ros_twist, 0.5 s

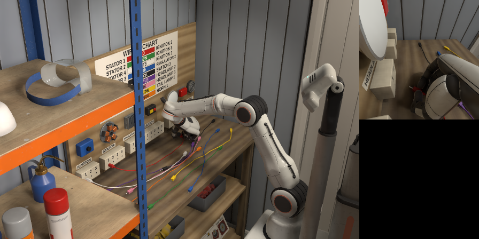R 720 -246 2, 44 -17 -88, -46 -88 -6, 0, tips 25 51 153, 26 80 154, 9 62 98, -14 57 88, -30 57 79. Base. Camera -291 1284 1011, 50 -74 -45, -83 -56 1

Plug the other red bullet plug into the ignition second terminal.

twist: {linear: {x: -0.024, y: 0.000, z: 0.004}, angular: {x: 0.00, y: 0.00, z: 0.00}}
gripper: {position: 0.000}
thumb: {thumb_x: 0.002, thumb_y: 0.023, thumb_z: -0.011}
index: {index_x: 0.004, index_y: -0.021, index_z: -0.010}
middle: {middle_x: 0.000, middle_y: 0.001, middle_z: -0.010}
ring: {ring_x: -0.001, ring_y: 0.004, ring_z: -0.010}
little: {little_x: -0.003, little_y: 0.003, little_z: -0.009}
cmd_vel: {linear: {x: 0.000, y: 0.000}, angular: {z: 0.000}}
